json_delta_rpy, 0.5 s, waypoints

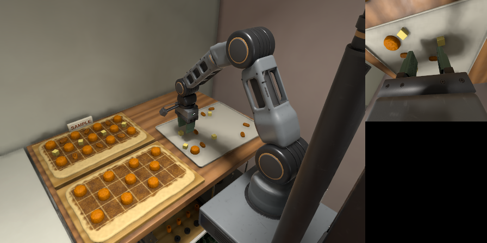R 494 -33 73, 0 0 -100, 99 -12 0, 46. Base. Camera -134 545 670, 62 -55 -56, -66 -75 1

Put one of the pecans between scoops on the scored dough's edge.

{"arm": {"position": {"x": 3.8, "y": -62.7, "z": -23.1}, "rotation": {"roll": -0.3, "pitch": 0.0, "yaw": -2.7}}}
